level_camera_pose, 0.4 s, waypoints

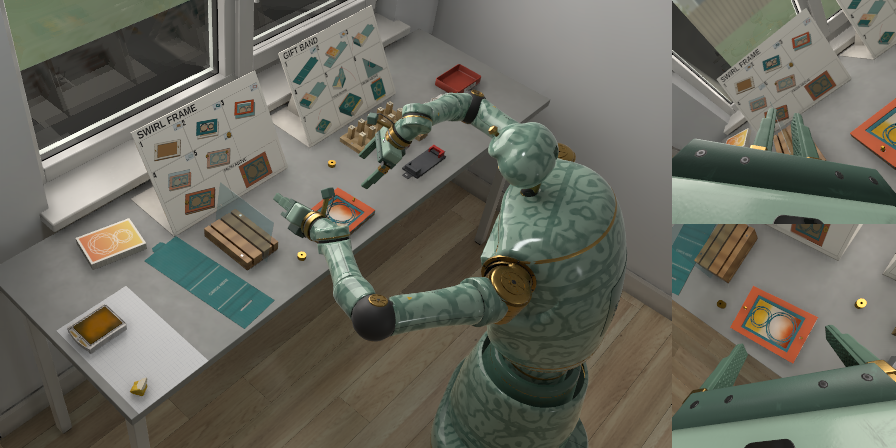R 205 1379 1565, -53 85 -2, -3 0 100, 110. L -9 1343 1386, -59 21 78, 65 70 30, 22. Base. Camera 1542, 7 71 70, 100 -9 0
R551845641447585498497500600110 L498836596441521578565570530022 B500500500

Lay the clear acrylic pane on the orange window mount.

L494839593434543562575544549022
